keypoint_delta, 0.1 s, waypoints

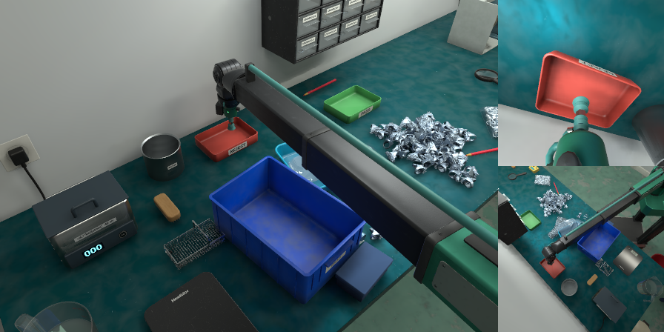R -80 735 971, -2 100 3, -30 3 -95, 40. Camera 798, -2 68 73, 100 4 0

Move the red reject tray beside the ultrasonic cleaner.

R488525501489500460513498537
